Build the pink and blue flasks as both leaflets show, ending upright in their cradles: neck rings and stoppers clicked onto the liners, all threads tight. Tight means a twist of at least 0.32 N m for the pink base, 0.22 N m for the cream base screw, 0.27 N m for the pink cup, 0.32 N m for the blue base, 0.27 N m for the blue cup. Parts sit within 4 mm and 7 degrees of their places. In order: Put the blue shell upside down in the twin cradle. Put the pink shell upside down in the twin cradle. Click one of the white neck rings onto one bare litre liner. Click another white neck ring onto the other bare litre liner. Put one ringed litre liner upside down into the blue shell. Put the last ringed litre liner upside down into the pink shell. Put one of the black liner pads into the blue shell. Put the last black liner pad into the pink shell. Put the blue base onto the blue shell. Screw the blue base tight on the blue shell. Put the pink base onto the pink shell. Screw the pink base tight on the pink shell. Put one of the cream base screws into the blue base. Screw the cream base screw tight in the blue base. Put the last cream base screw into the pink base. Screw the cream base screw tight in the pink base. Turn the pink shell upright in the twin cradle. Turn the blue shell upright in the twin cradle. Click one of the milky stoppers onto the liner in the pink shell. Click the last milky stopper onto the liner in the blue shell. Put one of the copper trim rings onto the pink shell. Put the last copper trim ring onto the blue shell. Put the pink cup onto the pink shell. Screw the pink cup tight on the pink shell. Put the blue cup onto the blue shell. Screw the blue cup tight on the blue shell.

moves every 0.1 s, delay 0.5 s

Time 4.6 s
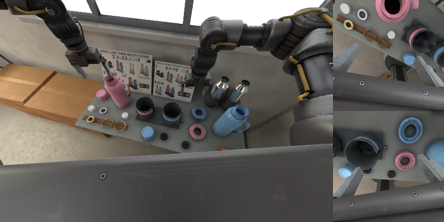C561 R534624344500600500600500506110e591544331 L415600354500600500600500506110e383512304

hold
R500498500 L500498500
R500492500e500492500 L500492500e500492500
R500484500e500484500 L500484500e500484500
R500477499e500478500 L500477499e500478500
R500473499e500475500 L500473499e500475499
R500473499e500475500 L500473499e500475499
R500476500e500476500 L500475500e500477500
R500477500e500477500 L500477500e500477500
R500477500e500477500 L500477501e501477500
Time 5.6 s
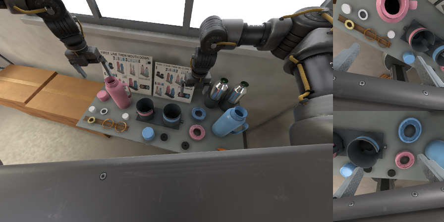C561 R534624345500600500600500506110e591545331 L415600354500600500600500506110e383513304

R500479500e500479500 L501479500e501479500
R500480500e500480500 L501480499e500480500
R500479500e500480500 L500480499e500479500
R500481500e500480500 L500481500e500480501
R500486500e500483500 L500485500e499483502
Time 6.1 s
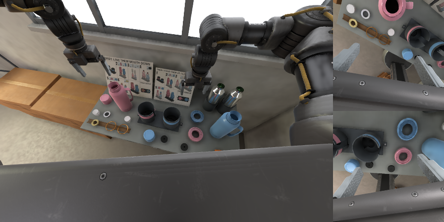C561 R534623344500600500600500506110e591544331 L415599354500600500600500506110e383512303

R500493500 Le500490502
hold
hold
hold
hold
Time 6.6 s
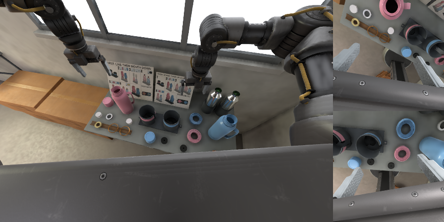C560 R534623345500600500600500506110e591544331 L415599354500600500600500506110e383512304

R509502495500494500490e508496497 L506501499500504496500
R519506491500486500500e518489493 L513504498500510492500
R533511487500476500500e528484488 L523510497500517486500
R543515483500469500500e535483484 L533513496500523480500
R550517480500465500500e542492480 L542515496502529474500
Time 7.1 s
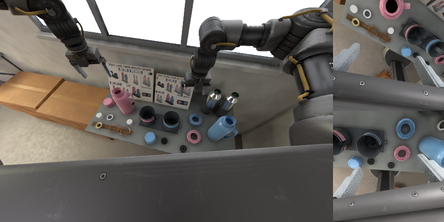C561 R534624345500600500600500506110e591544331 L415601354500600500600500506110e383512304

R552518478500463500500e547503476 L547517494505532470500
R553519478500461500500e549510472 L549518494508533467500
R552518479500462500500e545511470 L549517494511532466500
R552518479499462500500 L549517494515530465500
R552519478499462500500 L548516494518528464500
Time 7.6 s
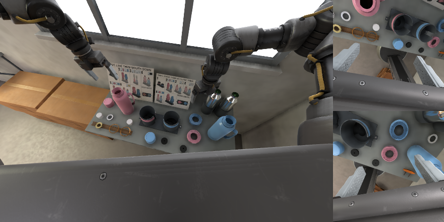C561 R549630339500600500591500542100e601539327 L426605353522597497595477479110e379517304

R551519478500462500500 L548516494521524463500
R548517480501464500500 L548515495523521462500
R538513485500471499500 L547514495525517461500
R526509490500481499500 L544513495526513462500
R513504495500490499500 L538513495525509465500
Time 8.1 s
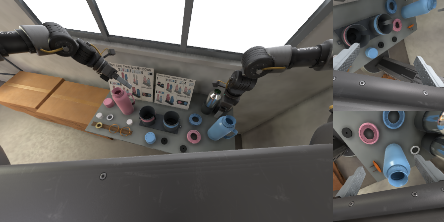C561 R576639327500600500544500590100e625543312 L451614349568572486543445429110e373537305

L532512496522506470500
L524508498516503477500
L517505498511502484500
L509502498
L503501499502500497500
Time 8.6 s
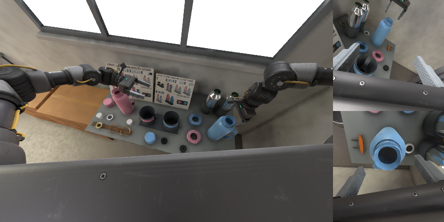C560 R595646319500600500496500600100e641549295 L474621347595524478485473405110e376567308

hold
hold
R498508500
R498517500500500501500
R499523499
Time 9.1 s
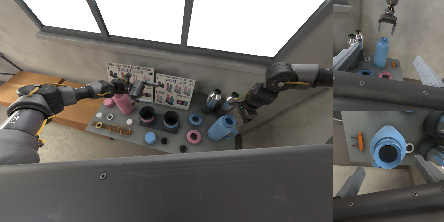C561 R596646319500600500494500600100e642549293 L484624345597500476476500403110e386586308

R500524500
R499524500
R499521500
R500512500
R500504500
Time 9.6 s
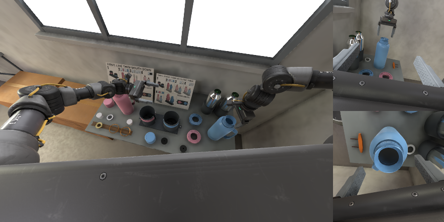C561 R595651319500600500494500600100e642551294 L484625346597500476476500403110e386587308

hold
R500500499500500500460
R500500500500500500460
R500500500500500500460
hold
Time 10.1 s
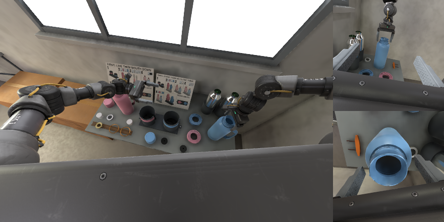C561 R595660319500600500494500600100e640557296 L484625346597500476476500403110e386587307

R500499500500500500460
R500499499500500500460
R500499500500500500490
R500499500500500500490
R500499500500500500490
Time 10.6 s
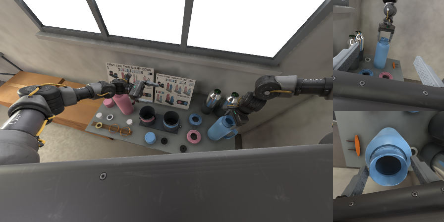C561 R595661319500600500494500600077e640557296 L484625346597500476476500403110e386587308

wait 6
R499499500
hold
hold
hold
R500490499
R497480500
R487469503
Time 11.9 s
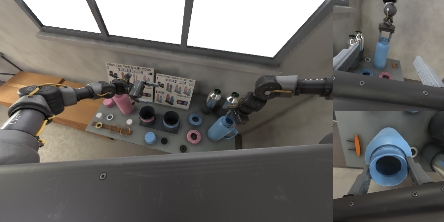C561 R595660319500600500494500600068e640557296 L484625346597500476476500403110e386587308

R476462505
R465459508e481476524
R459461509500499500500e473475530 L499500500
R457462509500498500500e468475531
R458462509500497500500e466472529
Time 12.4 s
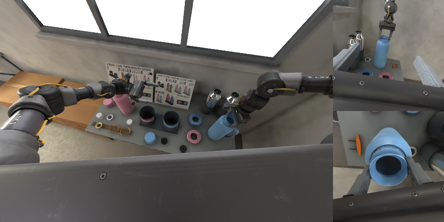C561 R594655319500600500494500600068e640555295 L484625346597500476476500403110e386587308

R458462509500495500500e464470527
R458462509500493500500e463461523
R458463509500492500500e461461519
R458463510500491500500e462464515
R458463509500491500500e464469512
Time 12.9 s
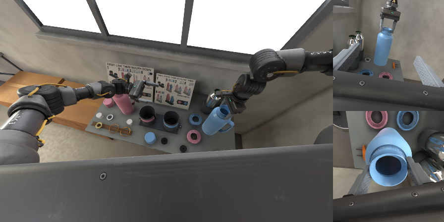C561 R576635323500600500493500600068e631543307 L484624345597500476476500403110e386587307

R459462509501491501500e464470508
R459462509501491501500e464470505
R459462509500491500500e461463501
R458462509500491500500e459463498
R457462510501491500500e461468496
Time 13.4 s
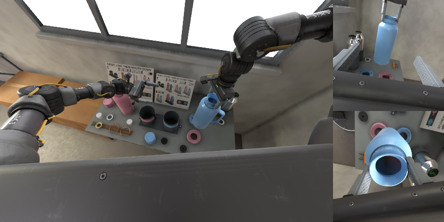C561 R554616328500600499480501598068e611525319 L484624345597500476476500403110e386587308

R457463509501490501500e462475496
R459463509500491501500e463477495
R460463509500491500500
R462465509501492500500
R468471507501493500500
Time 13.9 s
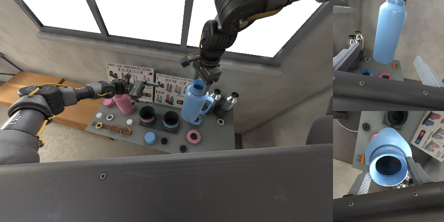C561 R533597333500600499464501593068e591508321 L484625345597500476476500403110e386587308

R477479504501495501500e477485490
R489489502e488490492
R498496501500499500500e495495496
Re499499499
hold
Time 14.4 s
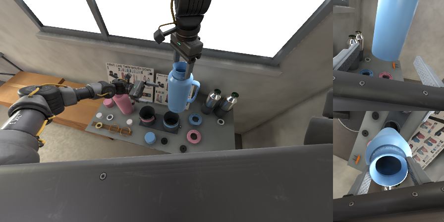C561 R512578338500600499450501587068e571496318 L484625345597500476476500403110e386587307

L501500499
L509500497
L519500493e508500505
L530500490e512501507
L536500489e515503507
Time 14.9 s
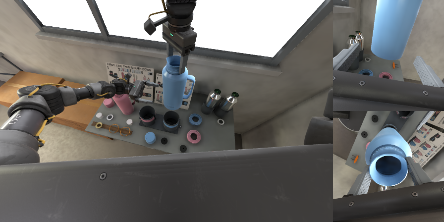C561 R507574339500600500447500585068e564492315 L484625345597500476476500403110e386587308

L535500489499500500500
L529500491
L525500493
L524499494
L524499494
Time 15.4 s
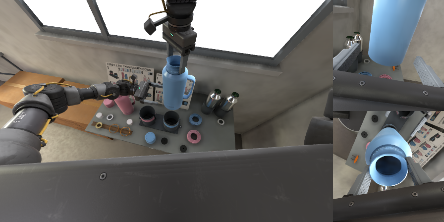C561 R508574339500600500447500585068e565492315 L493624343597500476476500403110e389587309

L521500495
L513500496
L504500498
hold
L499500500500500500460
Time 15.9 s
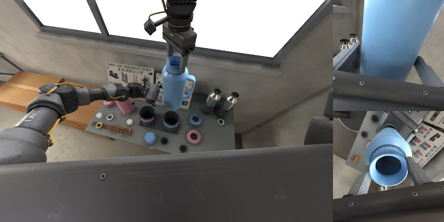C561 R508574339500600500447501585068e565492315 L508625339597499476476500403110e397590312

L499500500500500500460
L500500499500500500460
L501500499500500500460
L501500499500500500490
L500500500501500500490
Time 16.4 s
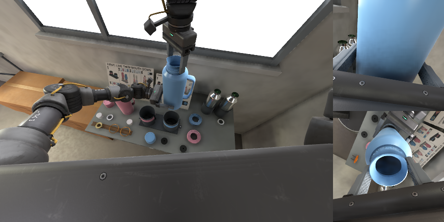C561 R508574339500600500447500585068e565492315 L512625337597499476476500403110e400591313

L499500500501500500490
hold
hold
hold
hold
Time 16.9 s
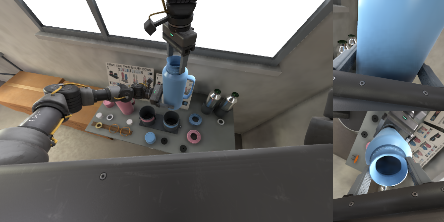C561 R508574339500600499447501585068e565492315 L512625337597499476476499403105e400591313

R500500500500500500532
hold
hold
hold
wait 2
R500494499
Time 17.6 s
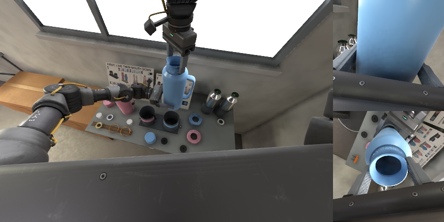C561 R508575339500600500447500585072e565492315 L512625337597500476476500403105e400591313

R500483499
R500475499e498484486
R500472499e496479481
R499478499e496483484
Re498490491
R500497500
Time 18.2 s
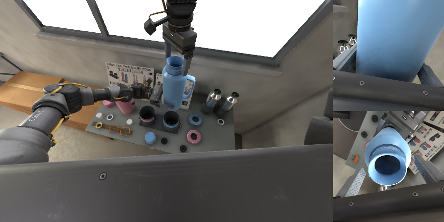C561 R508574339500600500447500585100e565491315 L512625337597500476476500403105e400591313

hold
hold
hold
R500500499
R500501499 L500499499
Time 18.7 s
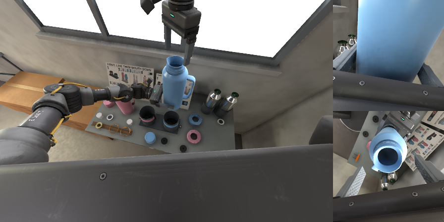C560 R507563339500600500447500585100e563484308 L512625338597500476476500403105e400591313

hold
hold
hold
L500499500507500498500
L500499500516500496500
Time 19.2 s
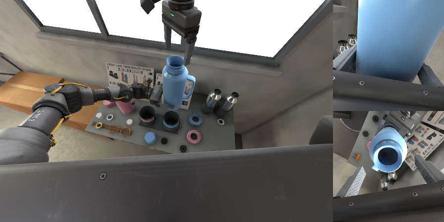C561 R507563339500600500447500585100e563484308 L512625337597500476476500403105e400591313

L501499499527500493500
L501499500535500491500e504491506
L501500500540500490500
L500500501543499490500
L500500501544499489500
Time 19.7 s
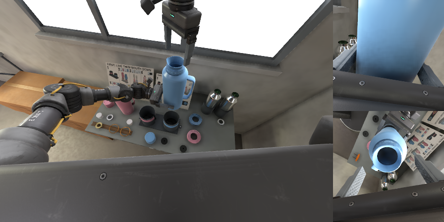C561 R508563339500600500447500585100e563484308 L512625337597500476476504403105e400591313

L500499500544500489500
L500499500545500489500
L501499500545500489500e508491506
L501500500544500489500
L501499500545500488500
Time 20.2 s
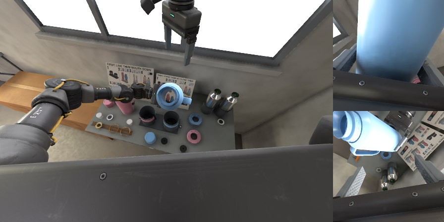C561 R508563339500600500447500585100e563484308 L512625337597500476481564426105e402586315

R501500499 L500500500544500488500
L500499500544500489500e502499501
L500499500544500489500
L500499499544500489500e500501500
L500499500544500489500e498502499
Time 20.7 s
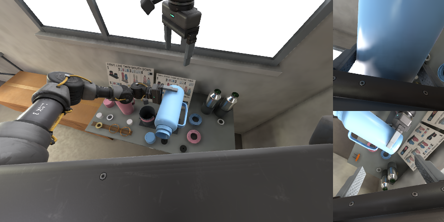C561 R508563339500600500447500585100e563484308 L512625338597500476499600497105e405582318

L500500500543500489500
L500501500540500490500e502503500
L500505500533501492500
L500515499525501494500
L500524499517500495500
